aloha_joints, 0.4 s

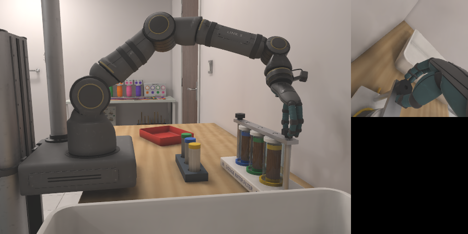R joints -7 43 -32 69 -16 70 92, 535 -209 188, 0 0 -100, -23 -97 0, 37, tips 12 14 104, 20 64 106, 6 64 106. Torso joints 582. Base. Camera 144 -812 328, 18 97 -16, 98 -19 0
[-0.128, 0.752, -0.557, 1.210, -0.287, 1.229, 1.604, 0.46, 0.012, 0.014, 0.104, 0.020, 0.064, 0.106, 0.006, 0.064, 0.106, 0.582, 0.000, 0.000, 0.000]

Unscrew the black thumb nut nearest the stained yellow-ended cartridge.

[-0.070, 0.910, -0.574, 0.952, -0.191, 1.498, 1.785, 0.46, 0.012, 0.014, 0.104, 0.019, 0.065, 0.106, 0.005, 0.064, 0.106, 0.582, 0.000, 0.000, 0.000]
